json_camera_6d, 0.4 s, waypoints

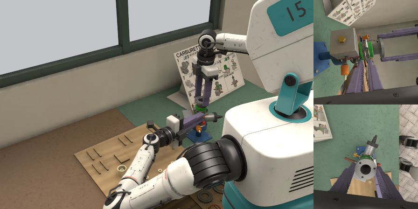R 185 -22 1334, -1 84 55, 36 52 -78, 57. L 175 52 1324, 76 -35 55, 0 -84 -55, 12. Base. Camera 914, 1 -83 -55
{"right": {"position": [0.185, -0.022, 1.334], "rotation": [0.933, -0.191, 0.305, 0.360, 0.515, -0.778], "gripper": 0.057}, "left": {"position": [0.175, 0.052, 1.324], "rotation": [-0.650, -0.417, 0.635, 0.003, -0.837, -0.547], "gripper": 0.012}, "base": [0.000, 0.000, 0.000]}

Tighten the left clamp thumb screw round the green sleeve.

{"right": {"position": [0.184, -0.023, 1.335], "rotation": [0.933, -0.191, 0.305, 0.360, 0.515, -0.778], "gripper": 0.047}, "left": {"position": [0.178, 0.052, 1.327], "rotation": [-0.651, -0.417, 0.634, 0.004, -0.838, -0.546], "gripper": 0.000}, "base": [0.000, 0.000, 0.000]}
